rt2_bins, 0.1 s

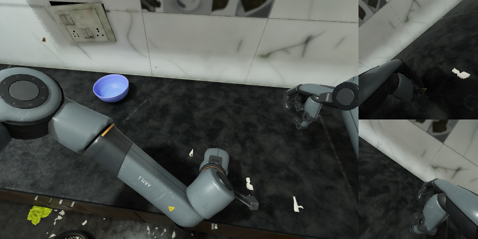R 558 -398 191, -5 15 -99, 99 10 -4, 17, tips 17 23 107, 26 70 109, 6 44 75, -13 40 67. L 440 -223 33, 10 -6 -99, -99 11 -10, 0, tips 17 -38 123, 24 -54 125, 6 -44 70, -13 -41 62. Camera 211 -139 584, 60 9 -80, 14 -99 -1

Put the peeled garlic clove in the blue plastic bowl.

0 128 128 128 128 128 128 210 128 128 128 128 128 128 128 128 128 128 128 128 130 130 132 128 128 129 254 128 128 128 128 128 128 128 128 128 128 128 128
